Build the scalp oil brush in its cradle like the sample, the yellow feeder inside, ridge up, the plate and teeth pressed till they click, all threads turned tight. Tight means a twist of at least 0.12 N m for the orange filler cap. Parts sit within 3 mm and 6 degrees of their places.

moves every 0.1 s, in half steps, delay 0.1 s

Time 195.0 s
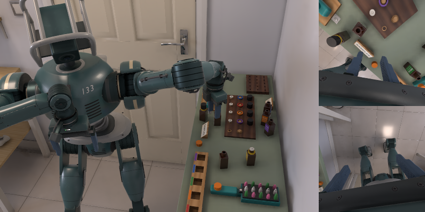C538 R417680429500600500400500491110e347637410 L536711502500600500539500408042e510622443

B510473483
B508477486
B506481488
B505487492
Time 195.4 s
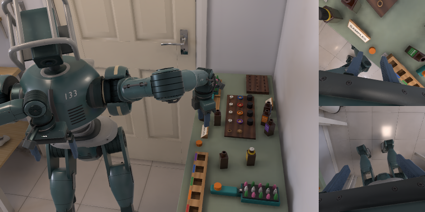C538 R402680424500600500400500496110e331637408 L525711491500600500534500406042e495622433

B503492495
hold
hold
hold
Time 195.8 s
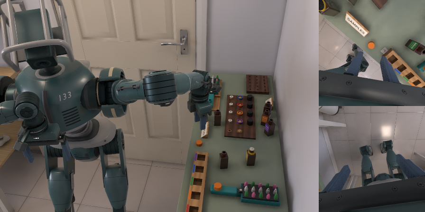C538 R398680423500600500400500497110e325637408 L522711488500600500533500406042e490622429

hold
hold
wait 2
L498506499
L499516497
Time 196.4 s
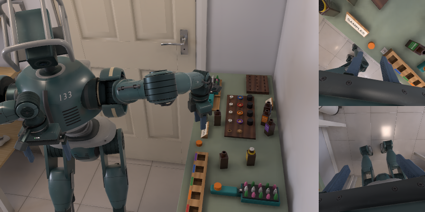C538 R399680423500600500400500497110e325637408 L522711488500600500533500406042e490622429

L499540497500502500500
L499560495
L498556496
L499540497
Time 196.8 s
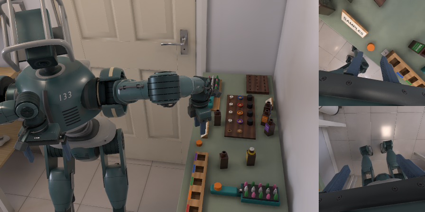C538 R399680423500600500400500497110e325637408 L521720487500600500532500405042e495625431

L498520499
hold
hold
hold
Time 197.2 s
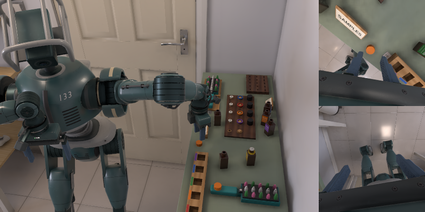C538 R398680423500600500400500497110e325637408 L521724487500600500532500405042e496626432

hold
hold
L503500499
hold
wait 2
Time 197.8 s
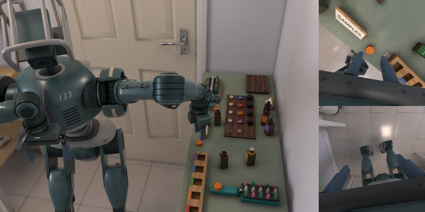C538 R398680423500600500400500497110e325637408 L522724487500600500532500405042e496626432

L498516503
L496534507
L498546508
L498550503
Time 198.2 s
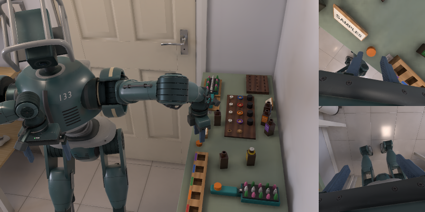C538 R398680423500600500400500497110e325637408 L521729488500600500532500405042e499627433

L499544502
L499532502
L500516500
L500504500501500498500
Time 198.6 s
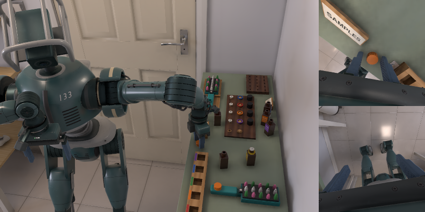C538 R399680423500600500400500497110e325637408 L521737488500600500532500405042e504631436

hold
L500500500500500500478
hold
hold
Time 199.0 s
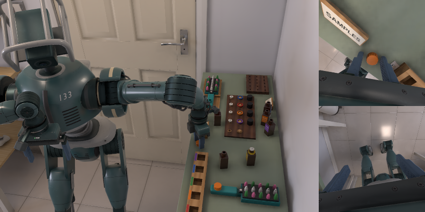C538 R398680423500600500400500497110e325637408 L521738488500600500532500405036e504631436

hold
hold
hold
L500500500500500500493
L500500500500500500504
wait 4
L500488500
L500472500
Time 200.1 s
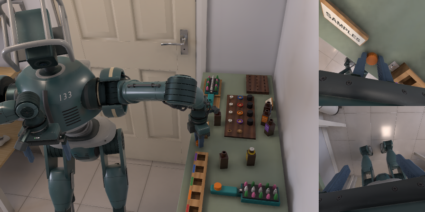C538 R399680423500600500400500497110e325637408 L521737488500600500532500405026e504631436

L501442503
L503420511
L511422537502494501500e487478502
L521436566501490503500
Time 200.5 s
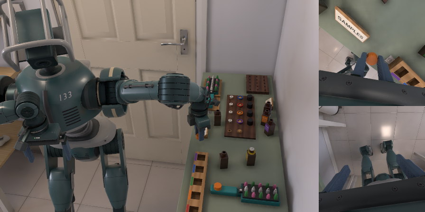C538 R398680423500600500400500497110e325637408 L521726489501600500532500405026e499627433

L529454587499488502500
L532466596500486500500
L531472597500484500500
L532476598500484500500
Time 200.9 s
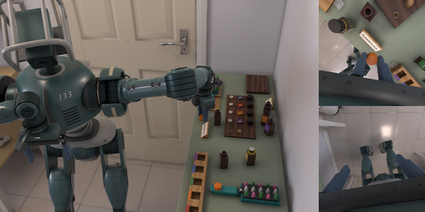C538 R399680423500600500400500497110e325637408 L528714509499600500542500409026e510629446

L532488598500486500500
L532498598500486500500
L532510598500484500500
L533522594500486500500
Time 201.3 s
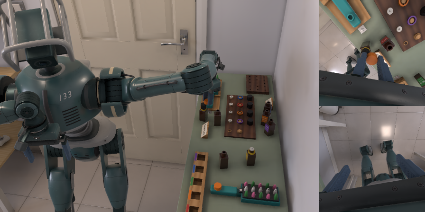C538 R398680423500600500400500497110e325637408 L535712528499600499551500414026e519635458

L531532593500486500500
L529540587500486500500
L522542564501490498500
L515536537501494498500
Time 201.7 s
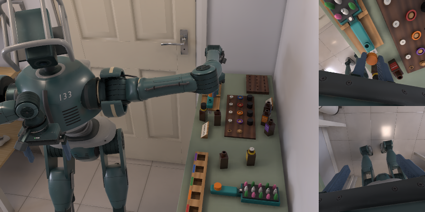C538 R398680423500600500400500497110e325637408 L541718548498600498560500420026e526650477

L507520516
hold
hold
hold
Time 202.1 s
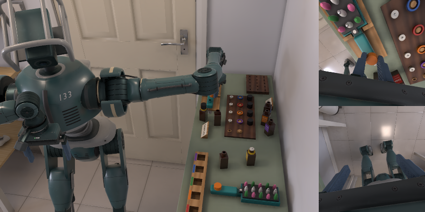C538 R398680423500600500400500497110e325637408 L543723553499600499562500422026e527655482

L486508492489500491500
L474514485479500481500
L478514489474498477500
L493510496476500481500
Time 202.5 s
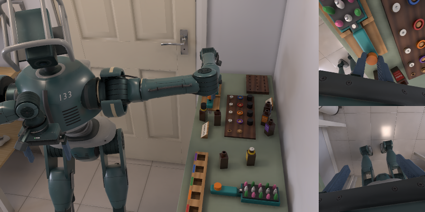C538 R398680423500600500400500497110e325637408 L540725551510599486562483423026e527657485

L500510500486500489500
L500508500
L502504497
L503502495
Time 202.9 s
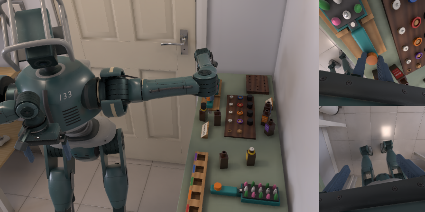C538 R398680423500600500400500497110e325637408 L540727551515597480561475425026e527661488

L505500496508500507500
L504500498514500511500
L502502497520500514500
L501502498520500517500
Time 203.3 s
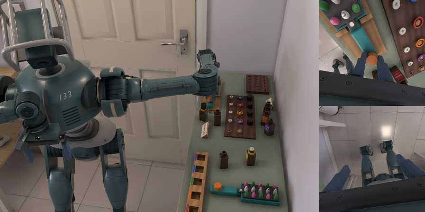C538 R398680423500600500400500497110e325637408 L540727550509599487562484423026e527658485

L500504500517500515500
L499506502511500509500
L499506502504500505500
L499506502501500503500
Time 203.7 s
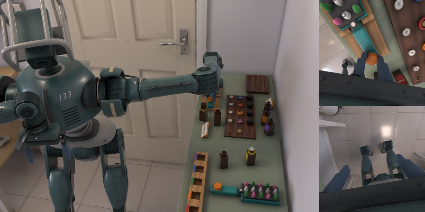C538 R398680423500600500400500497110e325637408 L540727550500600499562499422026e527652480

hold
L499506502500500500500
L499504502
L501492503
L506478506
L513478513
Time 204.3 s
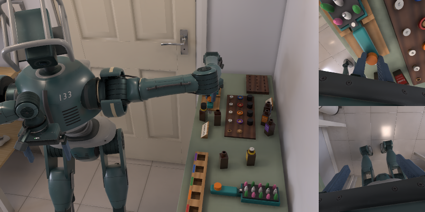C538 R398680423500600500400500497110e325637408 L540727550499600499562499422026e527652480

L520488517
L514498511
hold
L500500500
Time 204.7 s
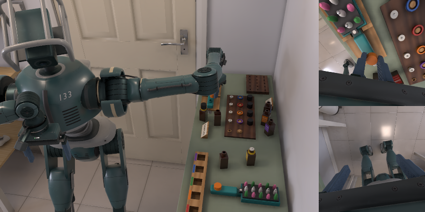C538 R399680423500600500400500497110e325637408 L544724553499600499562499422026e527654482

hold
L498502499498500499500
L485506491489500491500
L474510485479500485500
L481512489476500481500
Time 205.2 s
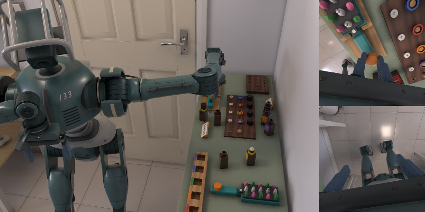C538 R399680423500600500400500497110e325637408 L542725552502600495562495422026e527655482

L492512498478500482500
L499510502486500489500
L500506500
L502502497
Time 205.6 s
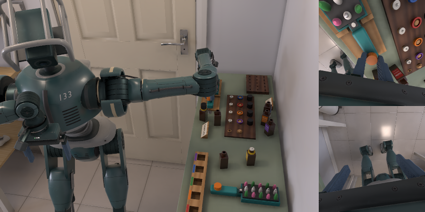C538 R399680423500600500400500497110e325637408 L540727551514597480561476424026e527661488

L503502495
L505502496507500504500
L504500498514500511500
L502500497520500517500
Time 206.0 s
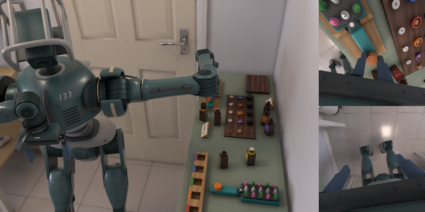C538 R399680423500600500400500497110e325637408 L541727550512598484561480423026e527658485

L501502498520500517500
L500504500516500512500
L500506500511500509500
L500504500
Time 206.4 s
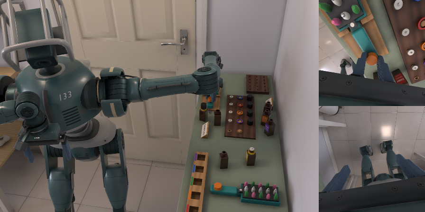C538 R398680423500600500400500497110e325637408 L541728550501600497562497422026e527653480

hold
hold
L500502500500544500500
L500504500500590500500
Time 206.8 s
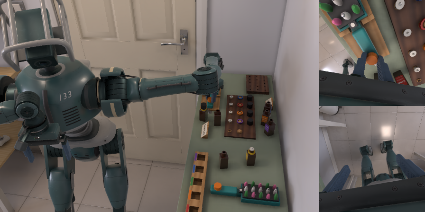C538 R398680423500600500400500497110e325637408 L540728550499600499562499422026e527652480

L500506500500606500500
L499506502500606500500
L499506502500606500500
L501506503500606500500
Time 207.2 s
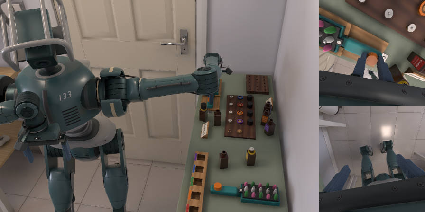C538 R398680423500600500400500497110e325637408 L540728550499600499495499400026e527652480

L501506503500606500500
L499506502500606500500
L501506503500606500500
L501506503498608499500
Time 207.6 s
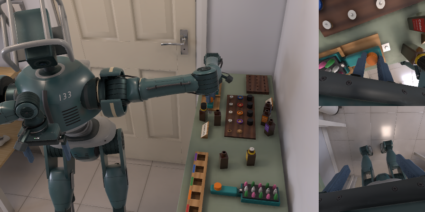C538 R398681423500600500400500497110e325637408 L540729550499600499425499434026e527652480

L501506503498606499500
L502506504500604500500
L502506504501606498500
L502506504501608498500
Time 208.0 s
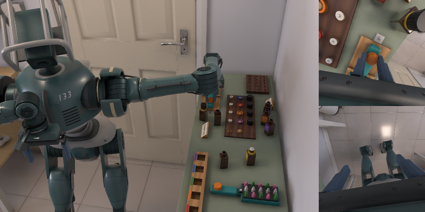C538 R398680423500600500400500497110e325637408 L540729550499600498400499507026e527653480

L502506504500608500500e499492506
L504506505500606500500
L505506503501606498500
L505506503501608498500
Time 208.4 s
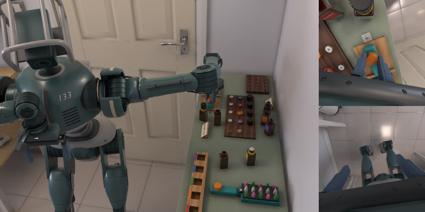C538 R398681423500600500400500497110e325637408 L540729550499600498436500577026e527651481

L505506503498608499500
L505506503498606499500
L506506501499606497500
L506506501501604498500
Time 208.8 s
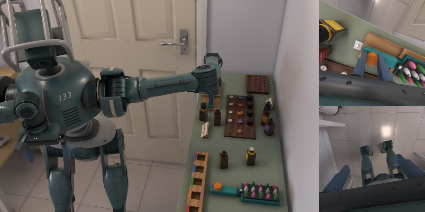C538 R398680423500600500400500497110e325637408 L540729550498600498512502599026e527651481

L504506500499606497500
L504506500498608499500
L504506500498608499500
L504506500498598499500
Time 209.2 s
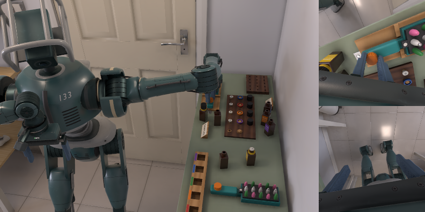C538 R398680423500600500400500497110e325637408 L540729550499600499585502553026e527651481

L503506499500562500500
L503506499500524500500
hold
hold
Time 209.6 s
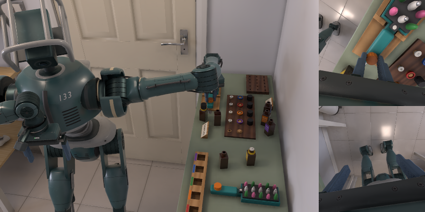C538 R398680423500600500400500497110e325637408 L540729550499600499598501518026e527651481

L503502499500498500510
L503500499500492500500
L502498501500456500500
L500496500500416500500
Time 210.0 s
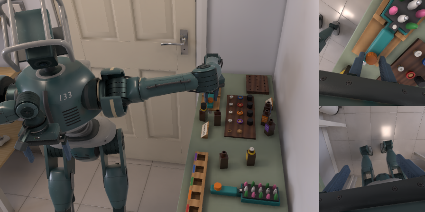C538 R399680423500600500400500497110e325637408 L541729550499600499598501520036e527651481

L500498500500398500500
L500498500500396500500
L499498502500396500500
L499498502500396500500
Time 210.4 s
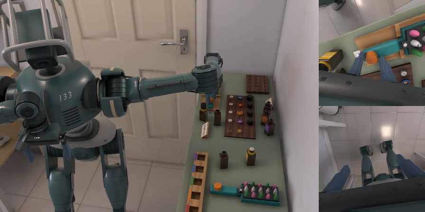C538 R399680423500600500400500497110e325637408 L541728550499600499554502584036e527651481

L500498500502396501500
L500500500502396501500
L500500500500394500500
L500500500500394500500
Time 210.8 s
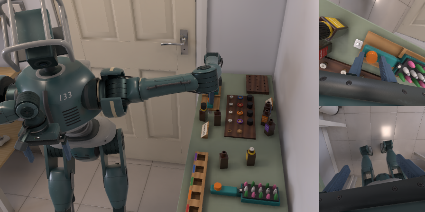C538 R398680423500600500400500497110e325637408 L541728550499600499489501599036e527651481

L500500500500396500500
L500500500502396501500
L500500500502394501500
L500500500500394500500
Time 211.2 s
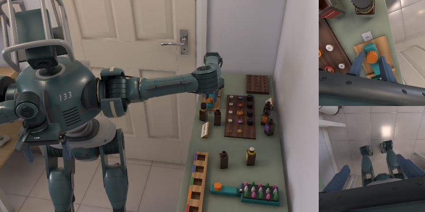C538 R398680423500600500400500497110e325637408 L541728550499600499416500554036e527652480

L500500500500396500500
L500500500500394500500
L500500500500398500500
L500500500500398500500
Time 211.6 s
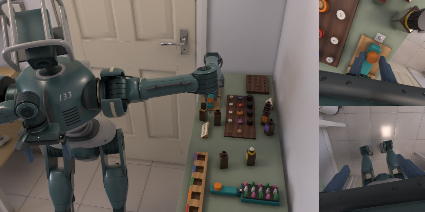C538 R398680423500600500400500497110e325637408 L541728550499600499402499478036e527652480

L500500500502394501500
L500500500502394501500
L500500500500396500500
L500502500500402500500
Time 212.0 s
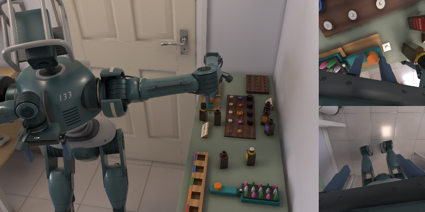C538 R398680423500600500400500497110e325637408 L541728550499600499447499415036e527652480

L500502500500440500500
L500500500500478500500
hold
L500500500500500500484
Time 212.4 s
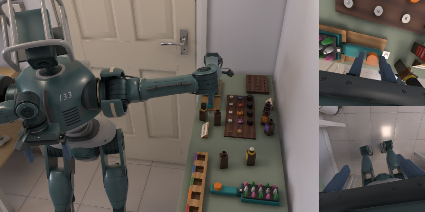C538 R398680423500600500400500497110e325637408 L541728550499600499481499402036e527653480

hold
hold
hold
L499500502500508500500
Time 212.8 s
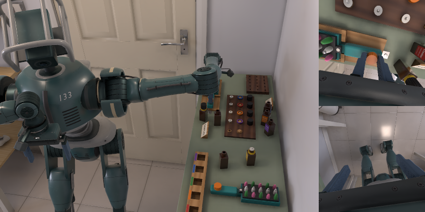C538 R398680423500600500400500497110e325637408 L541728550499600499481499402026e527653480

L499500502500544500493
L501502503500582500500
L502504501500600500500
L502504501500604500500
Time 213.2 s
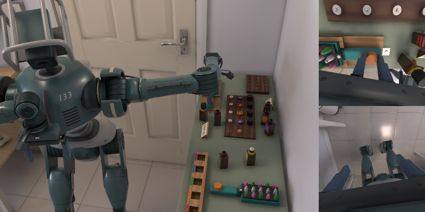C538 R398680423500600500400500497110e325637408 L540728550499600499451498413026e527653480

L501504503500606500500
L501504503500606500500
L502504504500606500500
L502504504500606500500e500494504
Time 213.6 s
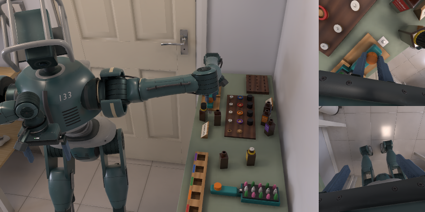C538 R398680423500600500400500497110e325637408 L540729550499600499404499473026e527652480

L502504504500604500500
L502504504501604498500
L502504504501606498500
L502504504500606500500
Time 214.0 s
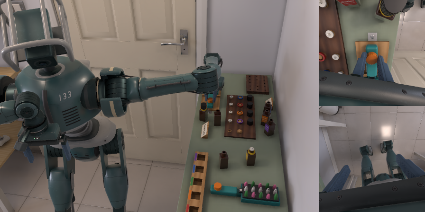C538 R398681423500600500400500497110e325637408 L540729550499600499413500549026e527651480

L503504502500606500500
L503504502501606498500
L503504502499606497500
L503504502498604499500
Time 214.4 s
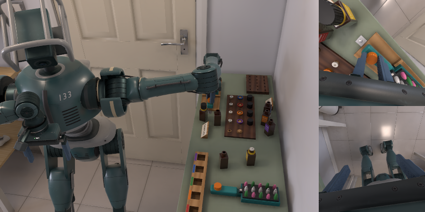C538 R398680423500600500400500497110e325637408 L540729550499600499483501599026e527651480

L503504502500606500500
L504504500498604499500
L504504500498606499500
L504504500498604499500
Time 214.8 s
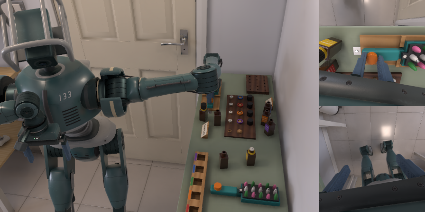C538 R398680423500600500400500497110e325637408 L540729550499600499550501587026e527651481

L504504500498604499500
L503504499498598499500
L503504499500560500500
L503504499500522500500
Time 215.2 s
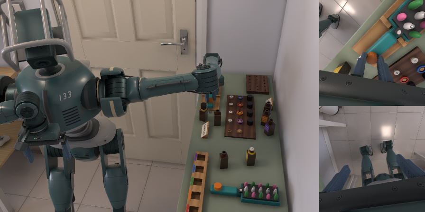C538 R398680423500600500400500497110e325637408 L540729550499600499598501522026e527651481

hold
hold
L503502499500500500510
L503500499500492500500
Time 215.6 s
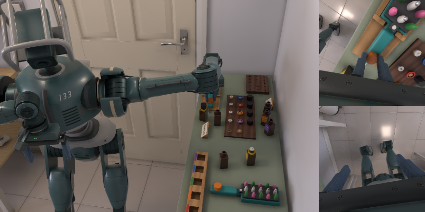C538 R398680423500600500400500497110e325637408 L540729550499600499598501518026e527651481

L503500499500456500500
L501500498500416500500
L498500499500398500500
L500500500500394500500
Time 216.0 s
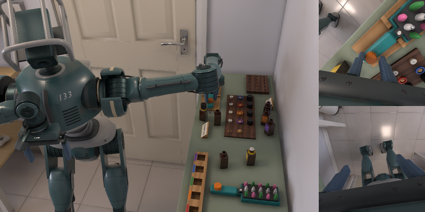C538 R398680423500600500400500497110e325637408 L541729550499600499582501557036e527651480

L500500500500396500500
L500500500500396500500
L500500500500394500500
L500500500500396500500
